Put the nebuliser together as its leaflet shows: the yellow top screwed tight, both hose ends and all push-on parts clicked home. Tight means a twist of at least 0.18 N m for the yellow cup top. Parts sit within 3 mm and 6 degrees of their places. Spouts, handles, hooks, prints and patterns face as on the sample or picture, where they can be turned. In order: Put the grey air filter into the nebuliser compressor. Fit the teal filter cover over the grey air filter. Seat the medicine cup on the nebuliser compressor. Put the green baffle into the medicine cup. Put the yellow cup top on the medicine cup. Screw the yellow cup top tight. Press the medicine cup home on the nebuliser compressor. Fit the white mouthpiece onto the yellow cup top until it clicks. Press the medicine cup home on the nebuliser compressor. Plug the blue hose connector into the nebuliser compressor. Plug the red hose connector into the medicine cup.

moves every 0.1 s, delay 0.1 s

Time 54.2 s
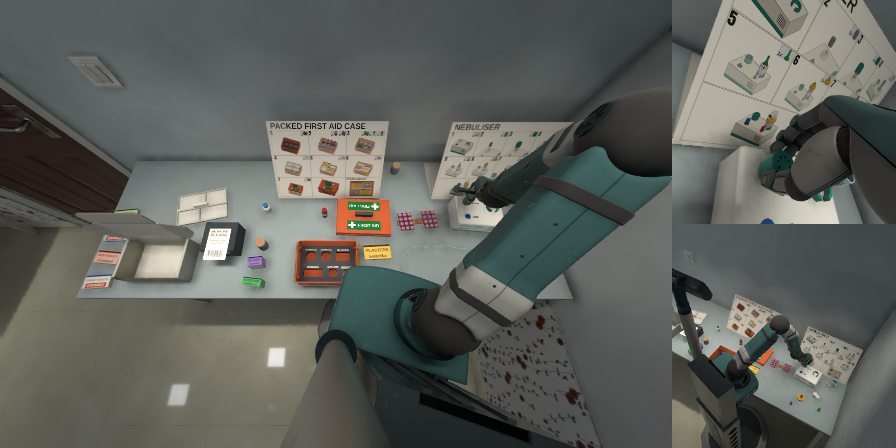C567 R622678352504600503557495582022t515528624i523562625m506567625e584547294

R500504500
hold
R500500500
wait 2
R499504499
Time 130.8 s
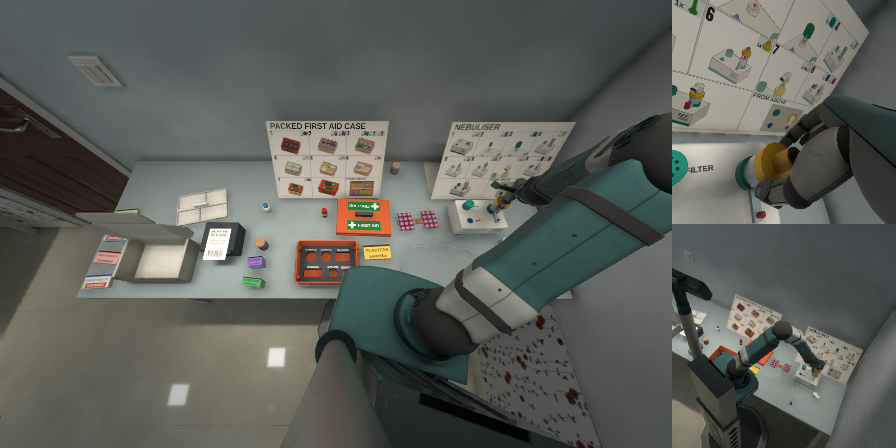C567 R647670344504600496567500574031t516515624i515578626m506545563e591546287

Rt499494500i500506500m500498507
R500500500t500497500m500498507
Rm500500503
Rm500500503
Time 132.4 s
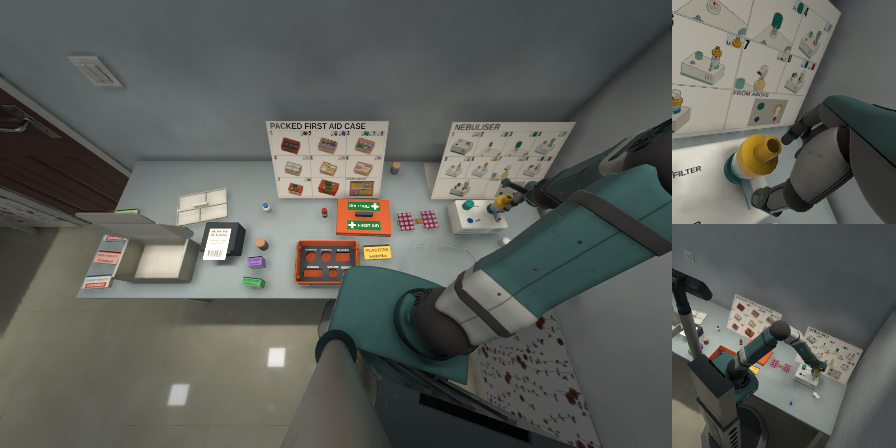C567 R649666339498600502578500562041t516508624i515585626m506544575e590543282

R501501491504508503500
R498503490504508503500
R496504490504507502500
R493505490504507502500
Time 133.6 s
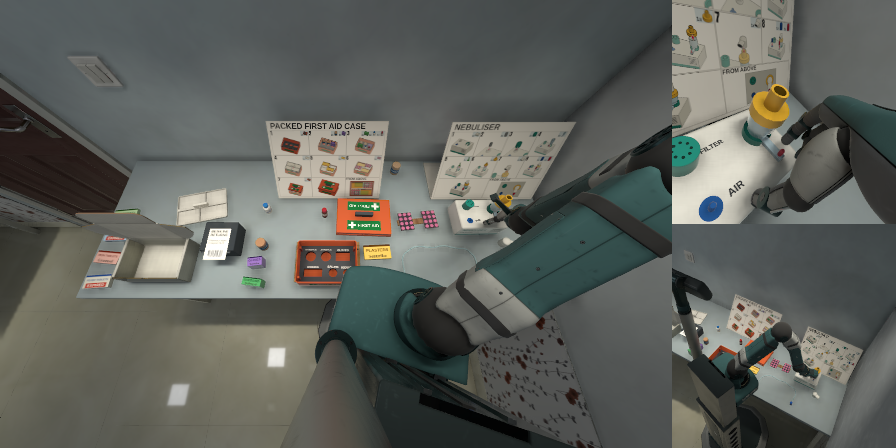C567 R639677330491597521592500538041t516508624i515585626m506544575e592545283

hold
hold
hold
R500501501
R501503502
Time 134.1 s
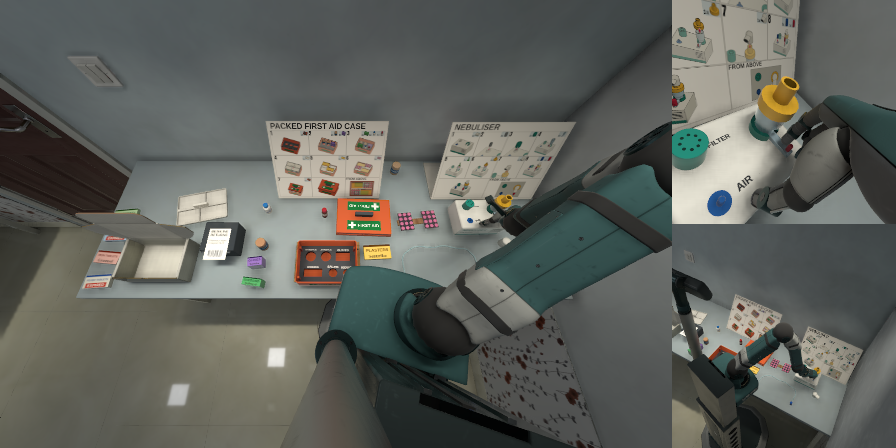C567 R638679331491597521592500539041t516508624i515585626m506544575e593547284

R501504502
R500503501
R499503500
R498503500
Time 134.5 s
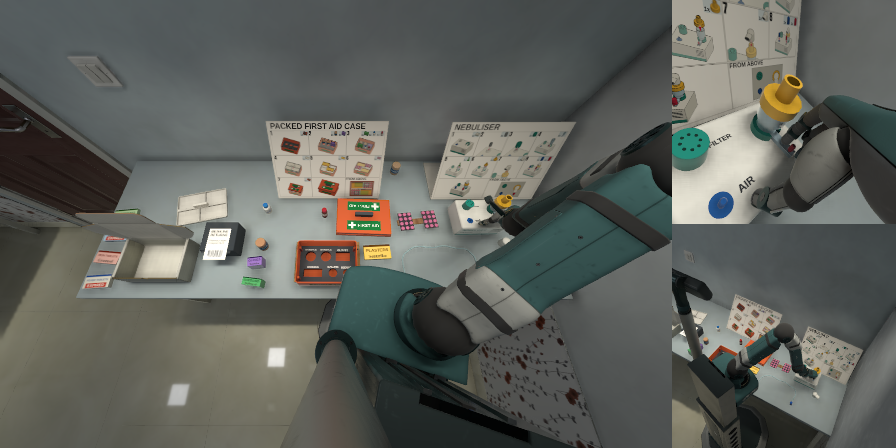C567 R639680331491597521592500539041t516508624i515585626m506544575e594548285

hold
R499500500500500500500
hold
hold
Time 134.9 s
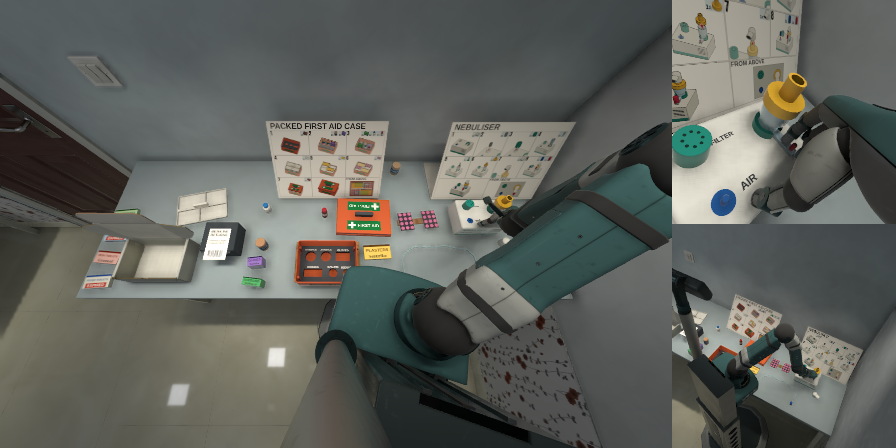C567 R638681331491597522592500539041t516508624i515585626m506544575e594548286

hold
R500502500
R500503500
hold
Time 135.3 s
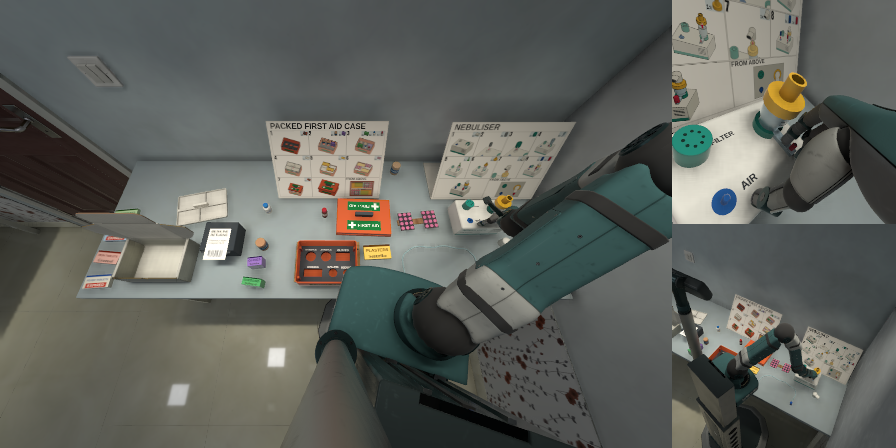C567 R638681331491597522592500539041t516508624i515585626m506544575e595548286

R499503500
Ri500500499
hold
R499503500
R498505499
R498507499
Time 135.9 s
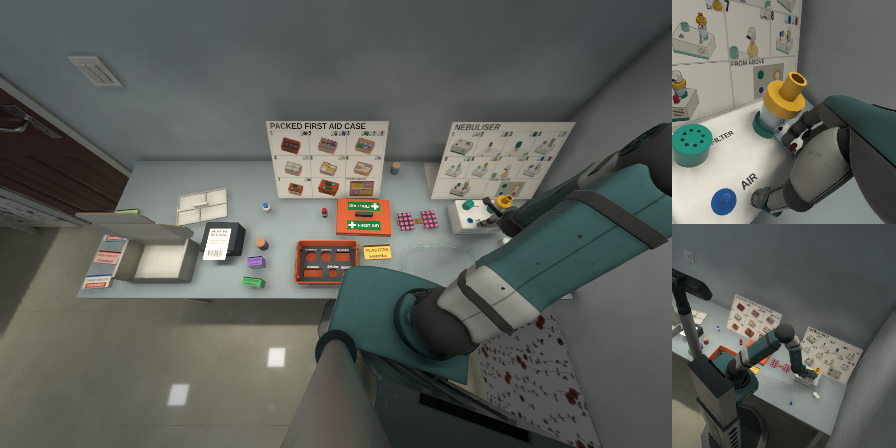C567 R638681331492597522592499539041t516508624i515585625m506544575e595548286

R498507499i499499501
hold
Ri498499501
hold
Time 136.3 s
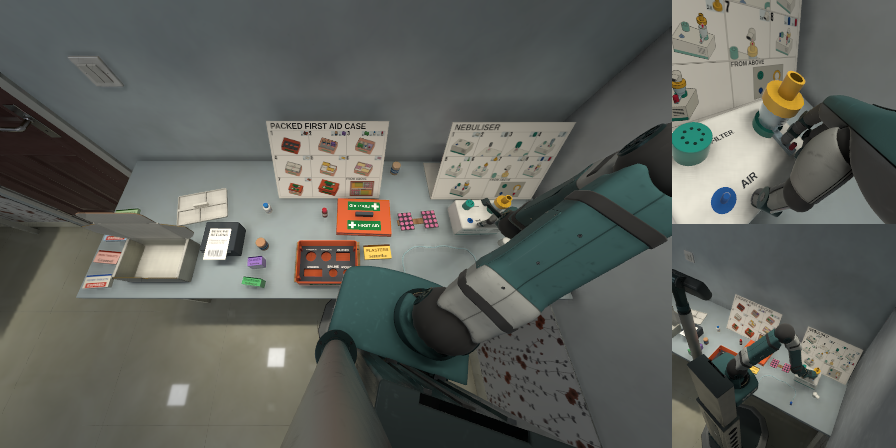C567 R638682331493597523592498539041t516508624i516585625m506544575e596549286

Ri498499500
R499504500
R499500500
R499497501
R500495501i499498500
Ri500499500
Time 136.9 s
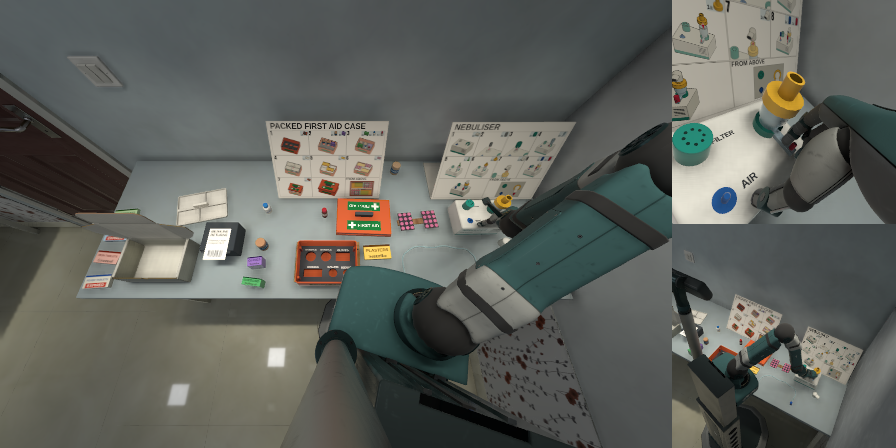C567 R638681331491597522592499539041t516508624i514585625m506544575e594548286

R500498500i501500500
Ri501501500
hold
R500499499
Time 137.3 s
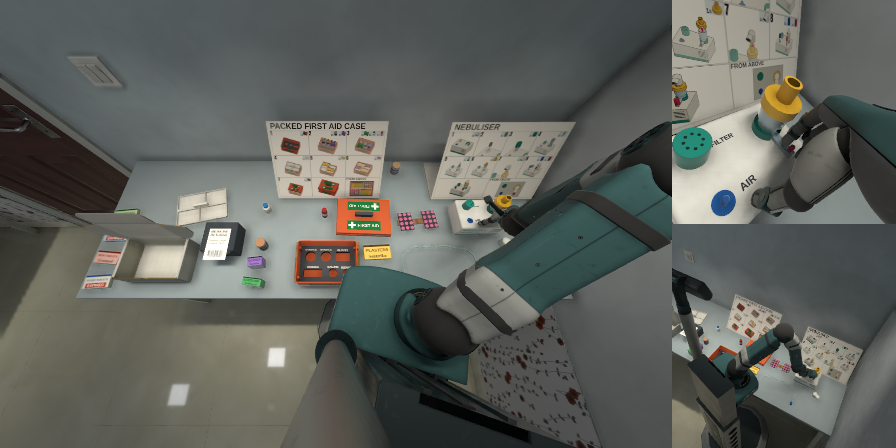C567 R638680331491597522592500539041t516508624i515584625m506544575e594547285

R501492496500501500500
R504484491500502500500
R512481480500506500500
R521483471500509500500
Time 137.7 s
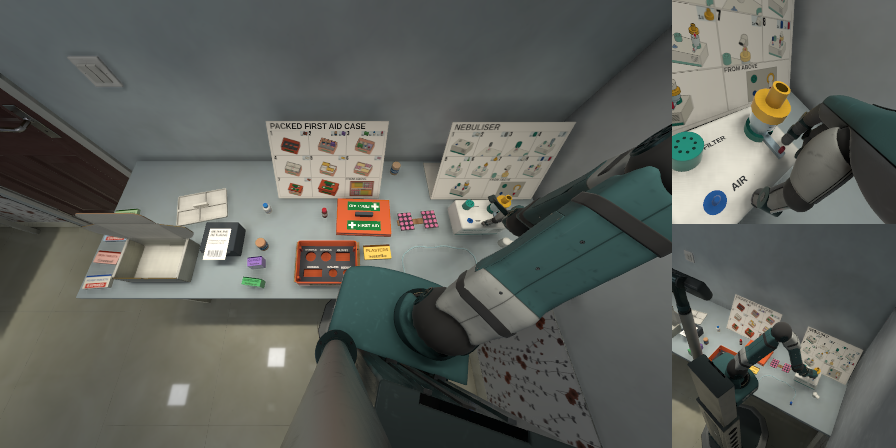C567 R639675328491597522593500537041t516508624i515585625m506544575e592545282

R527490470503513501500
R529497474506516501500
R528502477507516501500
R526505478507516501500
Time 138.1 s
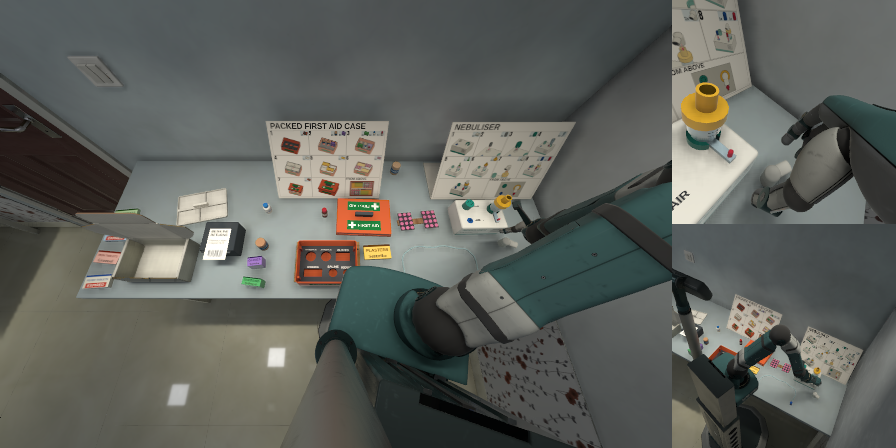C567 R650672317495596529599500517041t516508624i515585625m506544575e593542275

R523514481507515501500
R519523484506512500500
R511525490504507500500
R505521495
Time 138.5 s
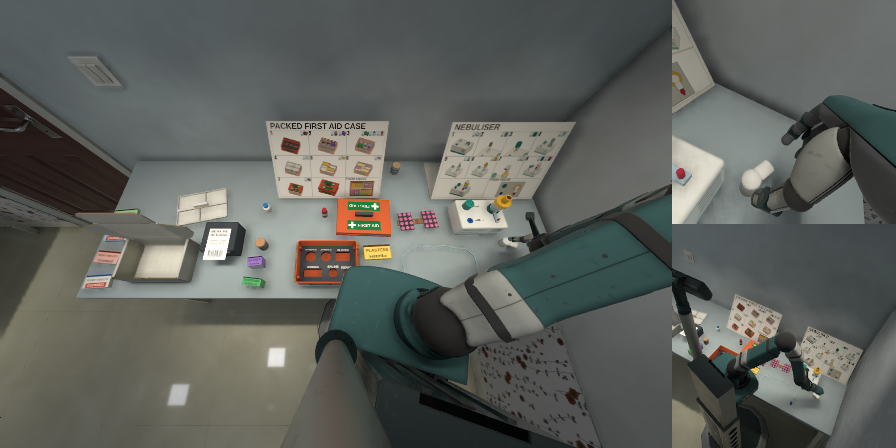C567 R659679311500592539600501497041t516508624i515585625m506544575e601548274

R501512498
hold
hold
hold
R500501501498498499500t499499500i500501500
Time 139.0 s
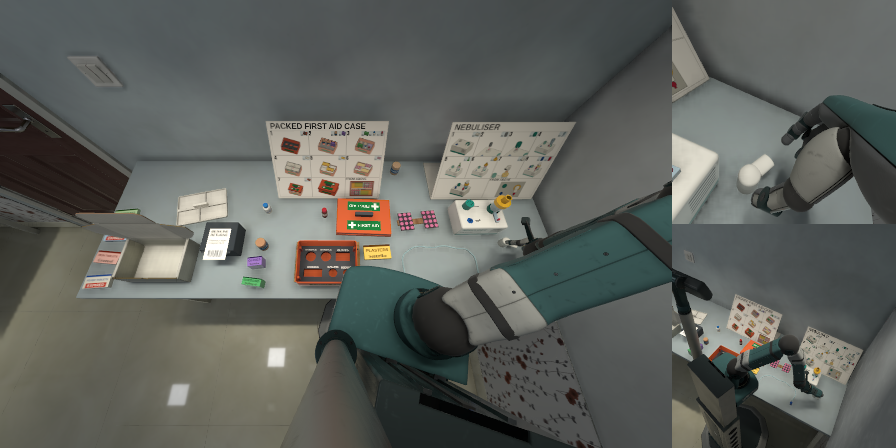C567 R660683310501592539600501496041t516508624i515585625m506544575e606552275

R501502502496495499500
R501503503495494499500
R501503504495493499500
R501503504494493499500
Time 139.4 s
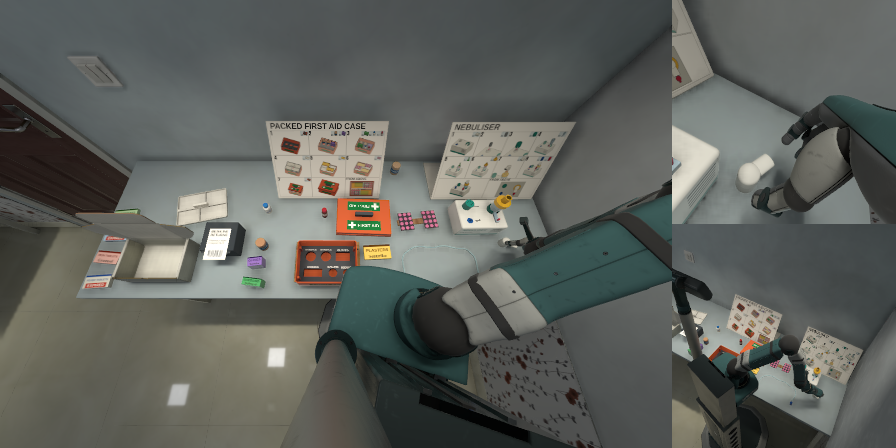C567 R660684311500594535600499502042t515508624i515585625m506544575e606553276

R501503503494493499500
R501503503495493498500
R501503503495493498500
R501503503494493499500
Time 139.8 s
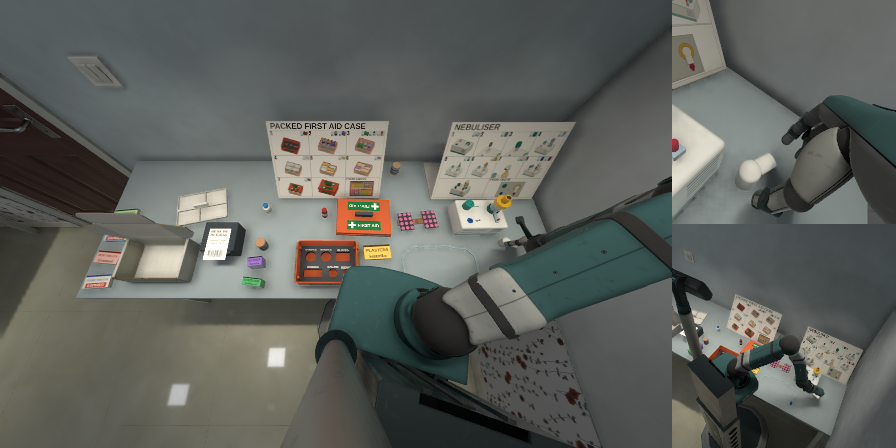C567 R661685312499596527599498513042t515508624i515585625m506544575e607553277

R501503503494493499500
R501503503495493499500
R501503503495493499500
R500504503495492499500
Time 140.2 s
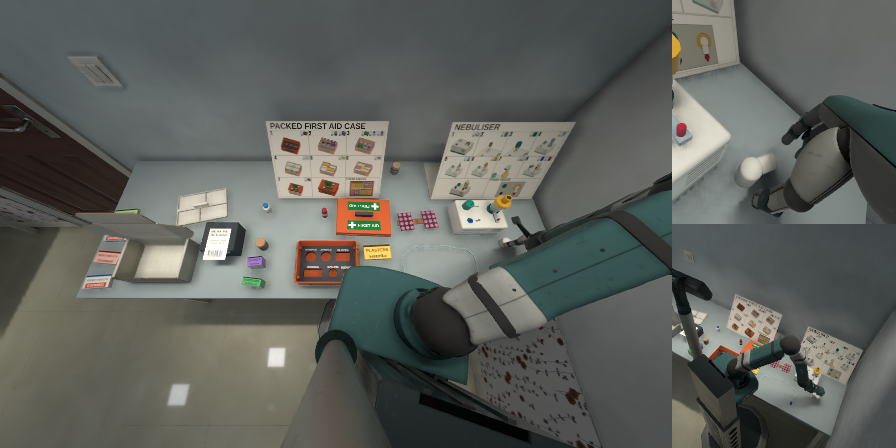C567 R661687313498598519597498524042t515508624i515585625m506544575e607554278

R500504503495492499500
R501503504495493499500
R501503504495493498500
R500503503495492498500
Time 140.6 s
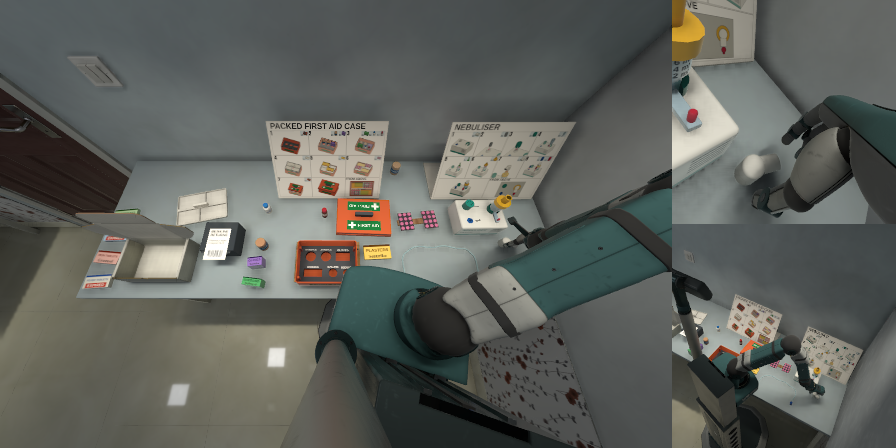C567 R661688314498599510594498535042t515508624i515585625m506544575e608555279

R500504503495492499500
R501507503495493499500
R501510502496494499500
R498515498
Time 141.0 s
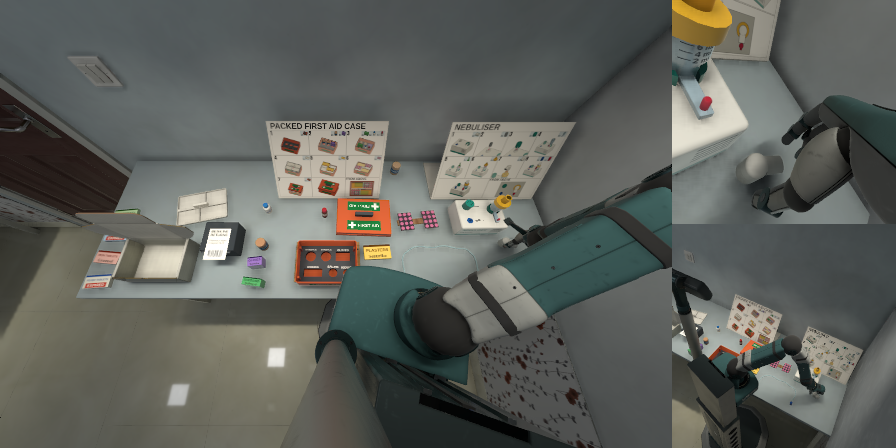C567 R662691315499600502589499546042t515508624i515585625m506544575e608557281

R496516493499500500500
R495511484500502500500
R493504477500503500500
R489500475500504500500
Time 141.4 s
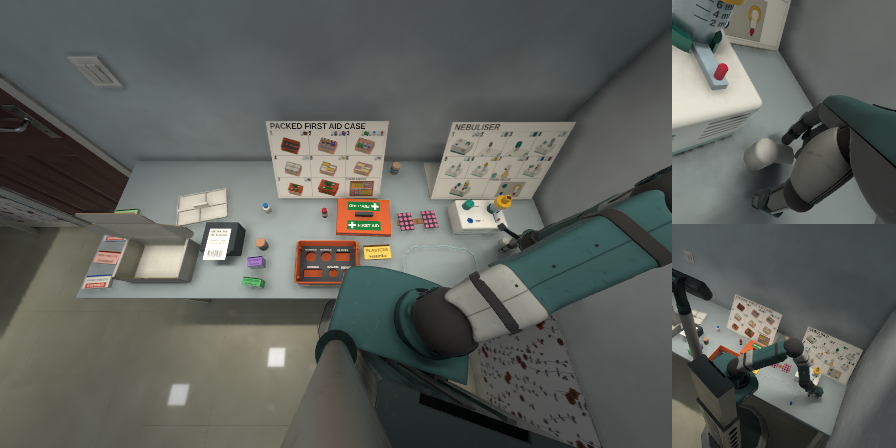C567 R660696311500600500588500547042t515508624i515585625m506544575e611560281

R486499478500503500500
R483500482500502500500
R483501486
R487500491
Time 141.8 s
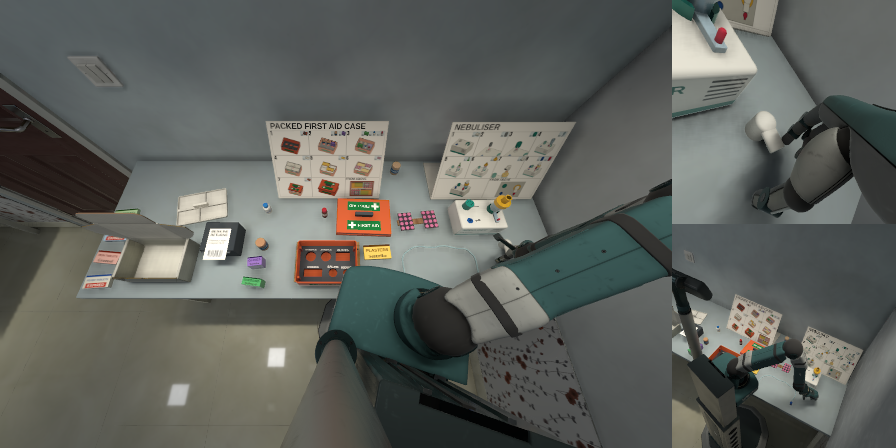C567 R654696302500600500590500543042t515508624i515585625m506544575e611558277

R492499495
R500494498
R505488499500501500500
R505485500502504501500
